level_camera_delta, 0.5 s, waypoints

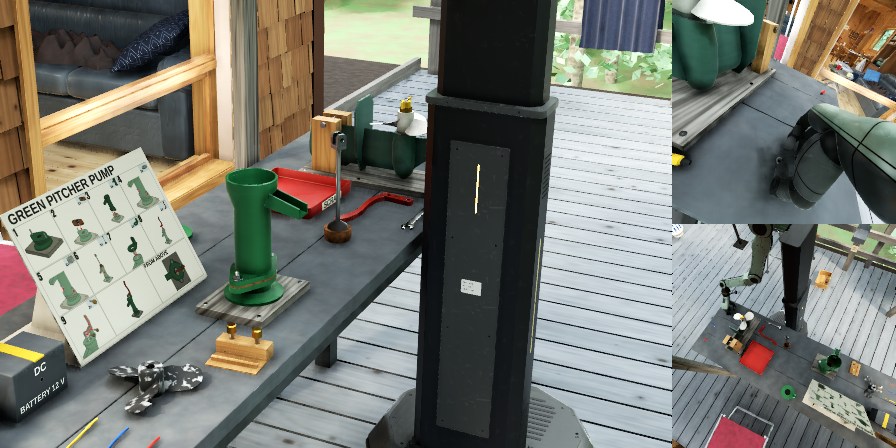R 329 968 2803, -11 97 -22, -90 0 44, 12, tips 22 35 129, 23 78 130, 8 52 89, -14 48 80. Base. Camera 1761, 0 38 92, 100 -1 0

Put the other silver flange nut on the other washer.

R498516497500496499501t500501500i500500500m500500500r500500500 B500500500
